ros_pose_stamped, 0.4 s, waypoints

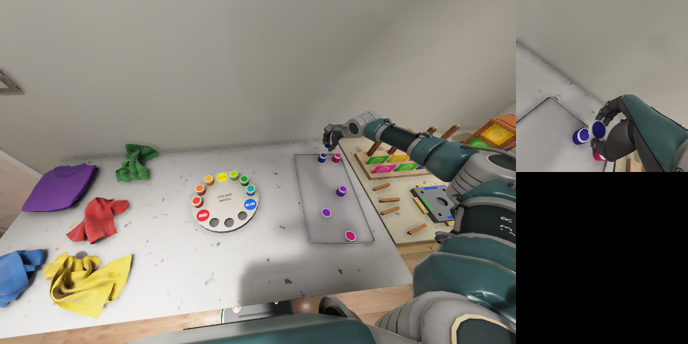R 660 -389 108, 1 0 -100, 100 -1 1, 29, tips 15 25 124, 24 69 126, 6 68 125, -10 43 56, -22 42 51. Base. Camera 128 -13 653, 61 -6 -79, -11 -99 0
pose: {position: {x: 0.6601, y: -0.3892, z: 0.1080}, orientation: {x: 0.710, y: 0.704, z: 0.001, w: 0.003}}
gripper: {position: 0.0291}
thumb: {thumb_x: 0.0152, thumb_y: 0.0246, thumb_z: 0.1241}
index: {index_x: 0.0244, index_y: 0.0690, index_z: 0.1256}
middle: {middle_x: 0.0058, middle_y: 0.0683, middle_z: 0.1248}
ring: {ring_x: -0.0102, ring_y: 0.0431, ring_z: 0.0562}
little: {little_x: -0.0217, little_y: 0.0417, little_z: 0.0512}
base: {forward: 0.0000, left: 0.0000, turn_left: 0.000}

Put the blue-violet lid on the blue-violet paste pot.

pose: {position: {x: 0.6601, y: -0.3894, z: 0.0870}, orientation: {x: 0.714, y: 0.700, z: -0.002, w: 0.006}}
gripper: {position: 0.0137}
thumb: {thumb_x: 0.0178, thumb_y: 0.0407, thumb_z: 0.1201}
index: {index_x: 0.0220, index_y: 0.0581, index_z: 0.1227}
middle: {middle_x: 0.0060, middle_y: 0.0633, middle_z: 0.1238}
ring: {ring_x: -0.0106, ring_y: 0.0427, ring_z: 0.0556}
little: {little_x: -0.0213, little_y: 0.0417, little_z: 0.0512}
base: {forward: 0.0000, left: 0.0001, turn_left: 0.000}
